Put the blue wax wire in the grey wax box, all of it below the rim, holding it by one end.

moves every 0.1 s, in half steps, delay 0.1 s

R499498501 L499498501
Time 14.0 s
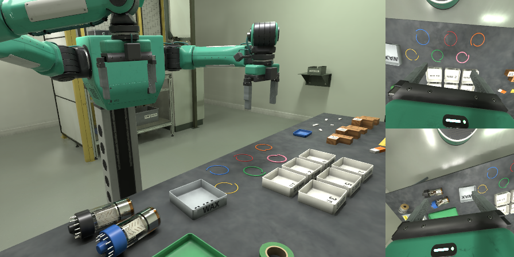C517 R460528415500600500581500558110e368486418 L555548462500600500581500559110e570511552

R509506508
R527518518500502500485
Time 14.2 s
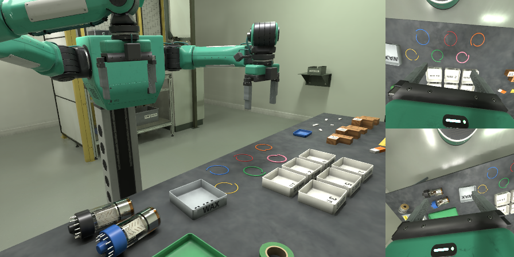C517 R461528415500600500581500558110e369486418 L555548462500600500581500559110e570511552

R544532528500504500500
R557542535500504500486
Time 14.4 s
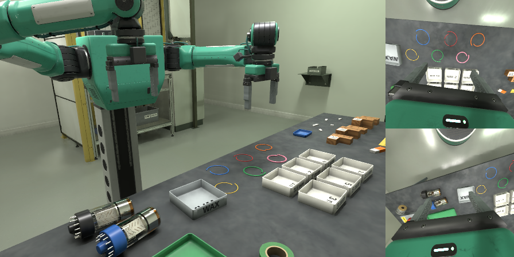C517 R464530417500600500582500557095e371487418 L555548462500600500581500559110e570511552

R568550541500506500500
R574556546500506500487
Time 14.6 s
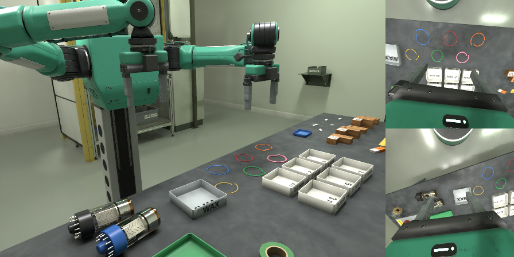C517 R472536421500600500583500556081e377488417 L555548462500600500581500559110e570511552

R577560546499504499500e581520505
R575564545500504497486e583520509
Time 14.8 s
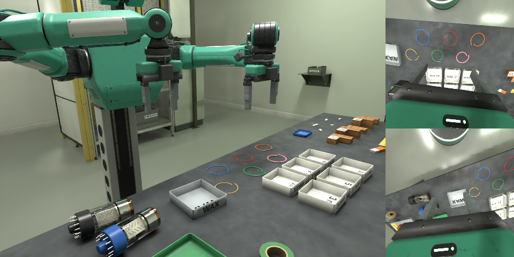C517 R480543426499600500584501554068e385490417 L555548462500600500581500559110e570511552

R572564545501506499500
R571568544500506500487
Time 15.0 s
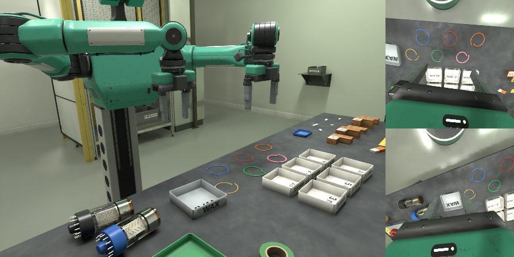C517 R489550431500600500585500553054e394492418 L555548462500600500581500559110e570511552

R569570542499506499500
R566572540500504497486
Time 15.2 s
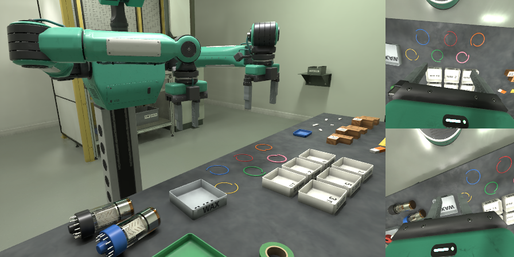C517 R499560437499600500587501550041e407498421 L555548462500600500581500559110e570511552

R562578539501504499500
R556584533499506499500
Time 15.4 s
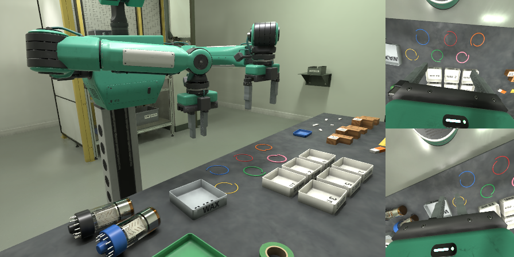C517 R504566440500600500587500549027e411500422 L555548462500600500581500559110e570511552

R543584527499506499500
R527578518500506497500
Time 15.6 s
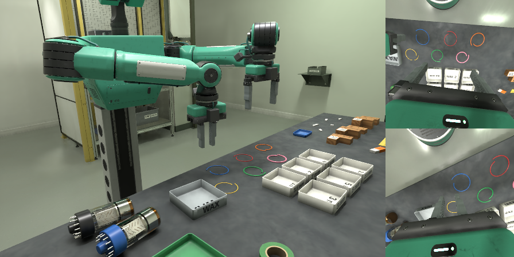C517 R510576443499600500588501547027e419505425 L556548462500600500581500559110e570511552

R513564509500504497500
R503548503500504500497
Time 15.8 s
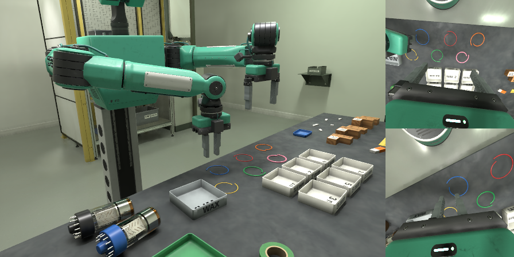C517 R513584445500600500589500545027e423511427 L556548462500600500581500559110e570511552

R497528500500502500500
R497510500
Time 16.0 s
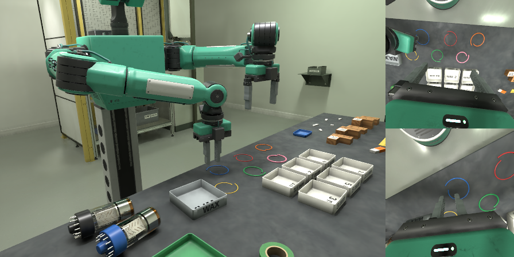C517 R513589445499600500590501544024e424514427 L555548462500600500581500559110e570511552

hold
hold
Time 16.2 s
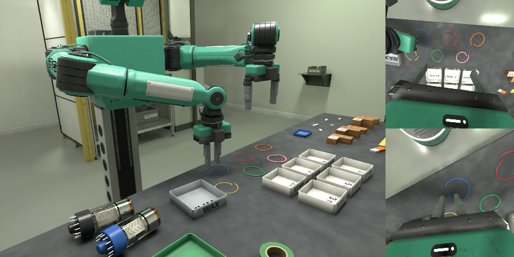C517 R513590445500600500590500544024e424515427 L555548462500600500581500559110e570511552

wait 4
R496496502
R494496500
hold
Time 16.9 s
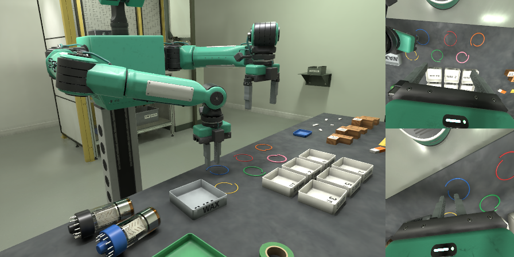C517 R513590445500600500590500544024e424515427 L556548462500600500581500559110e570511552

hold
R497500500
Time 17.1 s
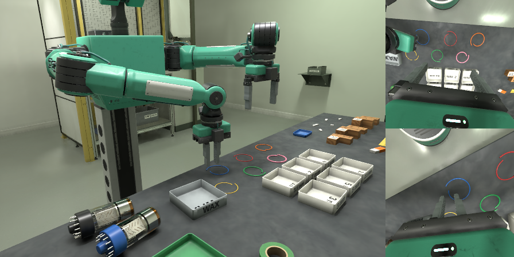C517 R513589445500600500590500544024e424515427 L555548462500600500581500559110e570511552

R493512499499494499500
R491524498499490499500
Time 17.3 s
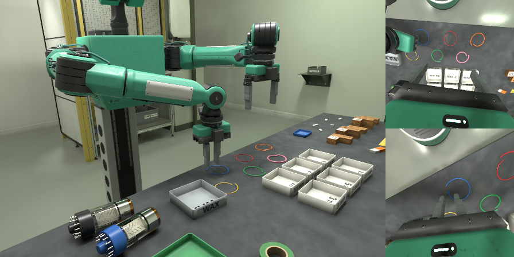C517 R513590445500600500589500545024e424515427 L556548462500600500581500559110e570511552

R493528496500492500500
R496526499
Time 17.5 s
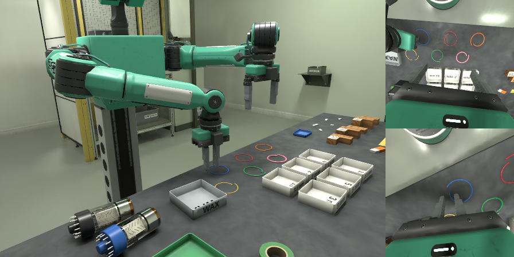C517 R512593445500600500588500548024e423516427 L555548462500600500581500559110e570511552

R499520501
R499514501501500499493
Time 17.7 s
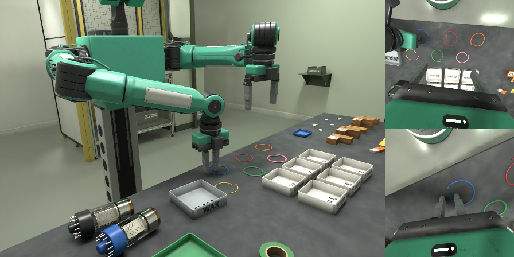C517 R512596444500600500587500549024e423518427 L555548462500600500581500559110e570511552

R497508500
R497504500
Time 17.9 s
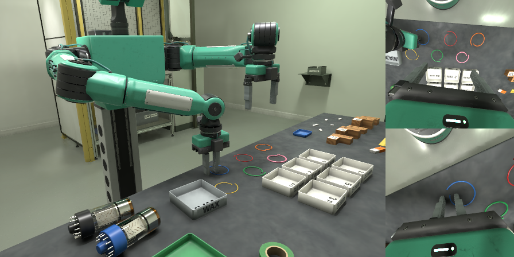C517 R512598444500600500587500549024e423519427 L556548462500600500581500559110e570511552

R497502500
hold
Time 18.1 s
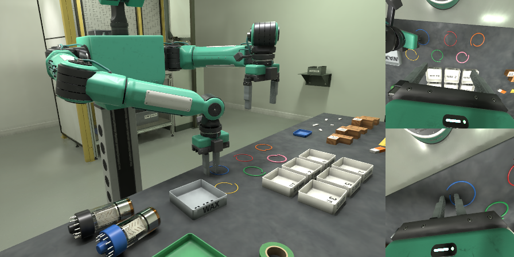C517 R512598444500600500587500549024e423519427 L555548462500600500581500559110e570511552

hold
R499502501500500500480
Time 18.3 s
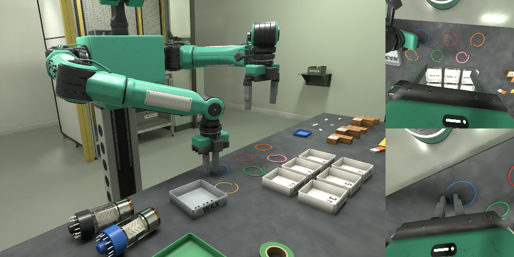C517 R512598444500600500587500549018e423519427 L555548462500600500581500559110e570511552

hold
hold
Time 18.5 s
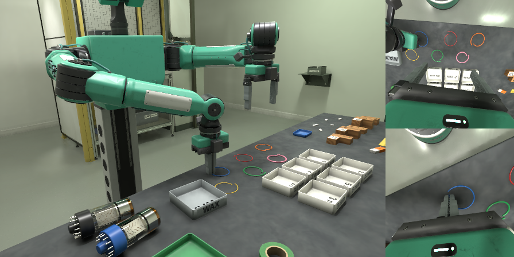C517 R512598444500600500587500549002e423519427 L555548462500600500581500559110e570511552

R499498504
R499484504
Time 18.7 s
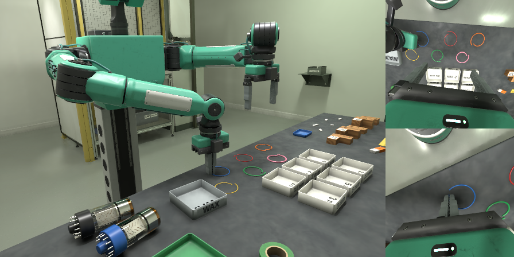C517 R512598444500600500587500549002e423519427 L555548462500600500581500559110e570511552

R497466503
R497450500
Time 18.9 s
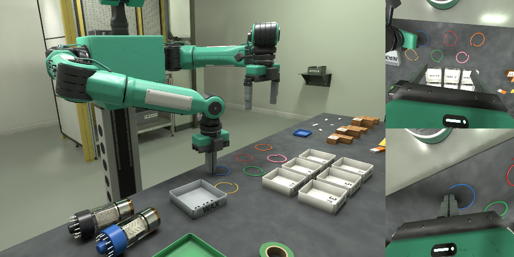C517 R512596444500600500587500549002e423519427 L556548462500600500581500559110e570511552

R497442500 L496496502
R497446500e500466497
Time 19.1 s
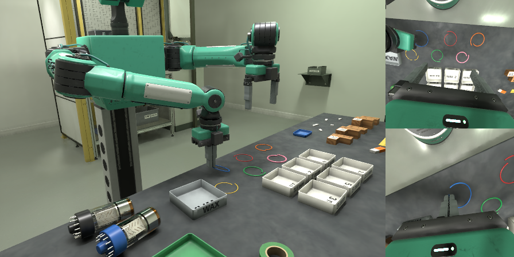C517 R512590444500600500587500549002e423516427 L556548462500600500581500559110e570511552

R497456500e500474500
R497468500
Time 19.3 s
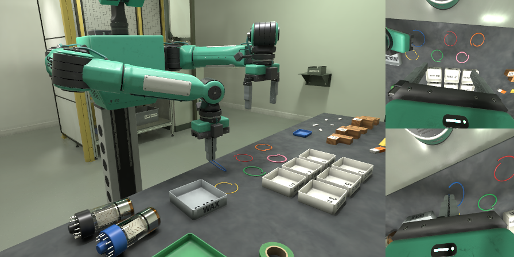C517 R512584444500600500587500549002e422512426 L555548462500600500581500559110e570511552

R497478500
R497488500
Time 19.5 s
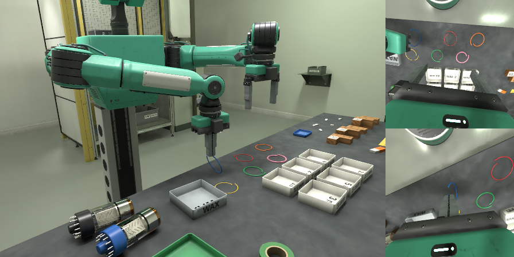C517 R512581444500600500587500549002e422510426 L556548462500600500581500559110e570511552

hold
hold
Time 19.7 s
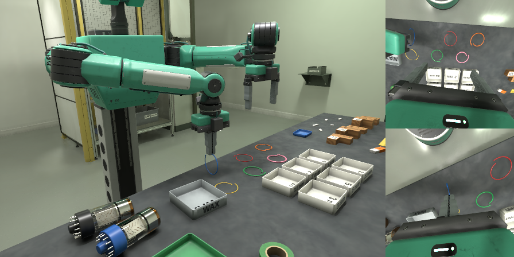C517 R512581444500600500587500549002e422509426 L556548462500600500581500559110e570511552

hold
hold
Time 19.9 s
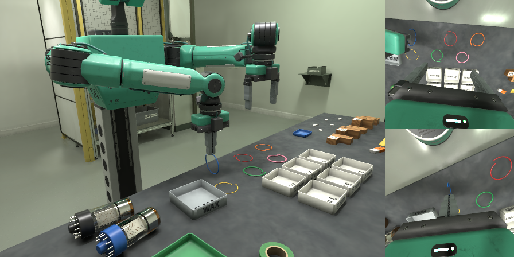C517 R512581444500600500587500549002e422509426 L556548462500600500581500559110e570511552

hold
hold
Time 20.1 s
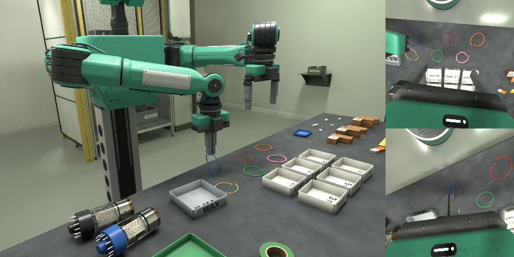C517 R512581444500600500587500549002e422509426 L556548462500600500581500559110e570511552

hold
hold
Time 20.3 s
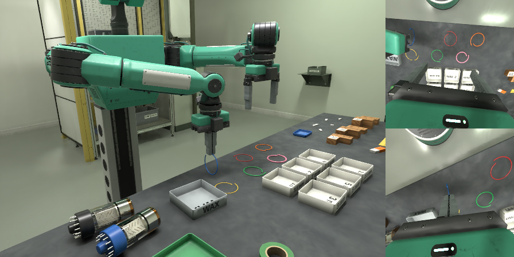C517 R512581444500600500587500549002e422509426 L556548462500600500581500559110e570511552

R497482497500498500500
R495462490
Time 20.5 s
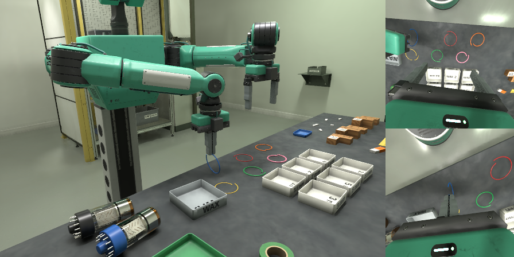C517 R512580444500600500587500549002e422509426 L556548462500600500581500559110e570511552

R491452474499496499500
R486452456499494499500
